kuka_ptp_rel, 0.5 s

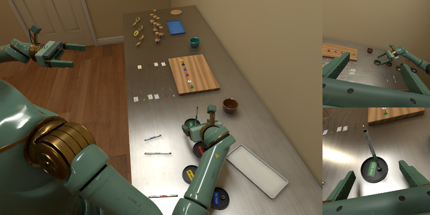R joints -8 55 23 104 -103 71 -69, 466 -426 33, 61 53 -59, 65 -76 -1, 95. L joints 76 57 -62 142 61 -28 -135, 401 25 284, 37 -93 -10, -93 -37 7, 110. Torso joints 294. Camera -55 -570 691, 60 34 -72, 44 -90 -6

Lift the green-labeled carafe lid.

R: PTP_REL {A1 3.64, A2 -1.39, A3 -5.83, A4 0.04, A5 -2.48, A6 -3.41, A7 2.58}
R: GRIP(83.0)
